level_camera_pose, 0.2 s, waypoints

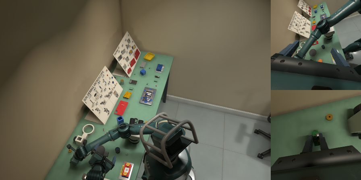R -478 1404 618, -51 85 13, 27 1 96, 22. L -192 1079 516, 10 52 85, 76 51 -41, 110. Base. Camera 1451, -2 74 67, 100 3 0
R381851404449585513527501596022 L452770379510552585576551459110 B500500500

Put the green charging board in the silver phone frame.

R381844405449585513527501596016
